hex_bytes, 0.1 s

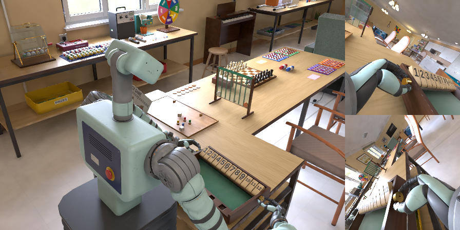R 394 929 897, -60 1 80, 75 34 56, 17, tips 9 19 104, 17 58 105, 6 38 59. L 140 928 1235, 59 21 -78, -80 1 -60, 15, tips 13 -24 104, 20 -52 105, 5 -52 105. Base. Camera 973, 1 50 87, 100 -1 0

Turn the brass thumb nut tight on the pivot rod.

800800800800800800E647E882480181D7E8801800800800800800800800800800FF2800800800800800800800800800800800800
